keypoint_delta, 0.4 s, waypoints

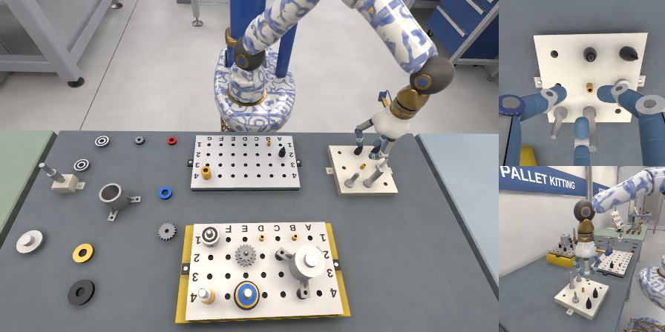R 388 550 423, -2 100 1, 87 2 -49, 40, tips 0 -28 146, 24 14 146, -24 14 146. Base. Camera 1525, 4 85 53, 100 -5 0

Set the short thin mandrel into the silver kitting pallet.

R569518484498501500507500497t500500500i500500500m500500500 B500500500
